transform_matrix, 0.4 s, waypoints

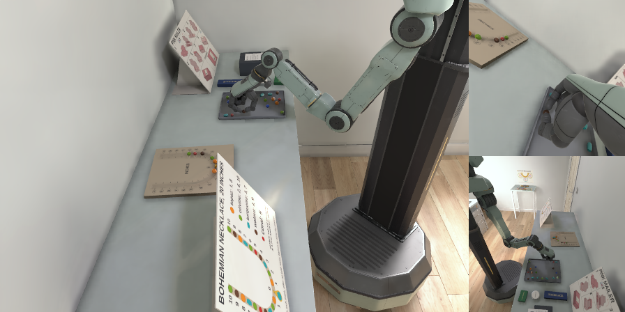R 306 -523 35, -1 0 -100, 69 -72 0, 2, tips 22 40 129, 25 68 131, 8 53 81, -13 50 71. Base. Camera 1071 451 859, -44 -62 -65, -77 63 -8
matrix: 0.722 0.692 -0.005 0.306 0.692 -0.722 0.000 -0.523 -0.004 -0.004 -1.000 0.035; gripper: 0.002; thumb: 0.022 0.040 0.129; index: 0.025 0.068 0.131; middle: 0.008 0.053 0.081; ring: -0.013 0.050 0.071
base: 0.000 0.000 0.000

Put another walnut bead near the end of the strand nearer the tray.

matrix: 0.721 0.693 -0.005 0.466 0.693 -0.721 0.001 -0.526 -0.003 -0.004 -1.000 0.054; gripper: 0.001; thumb: 0.022 0.043 0.128; index: 0.025 0.064 0.129; ring: -0.013 0.050 0.072
